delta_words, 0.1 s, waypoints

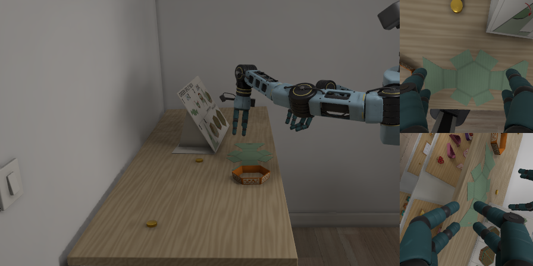R 366 536 1812, -70 63 -34, -57 -78 -27, 19, tips 19 -17 131, 19 18 131, -19 18 131, -19 -18 131. L 129 503 1702, -15 99 1, 8 0 100, 112, tips 19 66 131, 19 -66 131, -19 -66 131, -19 66 131. Base. Camera 633, -2 29 96, 100 6 0

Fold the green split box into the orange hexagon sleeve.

R up 1 near 2 tipaway 0 close 1t500500500i500499499m500499499r500501499 L near 2 tipaway 0t500500500r500500500 B508490483
